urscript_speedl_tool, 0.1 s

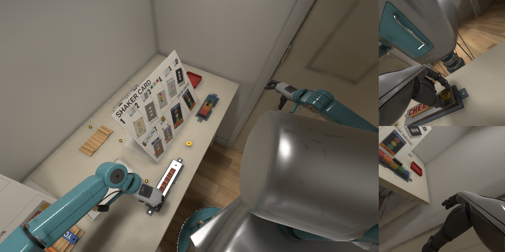R 432 597 560, 5 92 38, -46 -32 83, 96, tips 15 -12 123, 21 106 124, 4 106 125. L -102 684 107, 0 100 0, -97 0 24, 3, tips -1 -33 125, 30 -60 126, 7 -44 70. Base. Camera 1528, 4 84 54, 100 -4 0

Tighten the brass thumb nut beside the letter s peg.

speedl(in_tool([0.000, 0.000, 0.000, 0.00, 0.00, 0.00]), a=5) # right
rq_move(0) # right
set_thumb([0.000, 0.000, 0.000]) # right
set_index([0.000, 0.000, 0.000]) # right
set_middle([0.000, 0.000, 0.000]) # right
speedl(in_tool([0.000, 0.000, 0.000, 0.00, 0.00, 0.00]), a=5) # left
rq_move(222) # left
set_thumb([0.057, 0.029, 0.004]) # left
set_index([-0.057, -0.028, 0.003]) # left
set_middle([0.000, 0.000, 0.000]) # left
set_base([0.000, 0.000, 0.00])
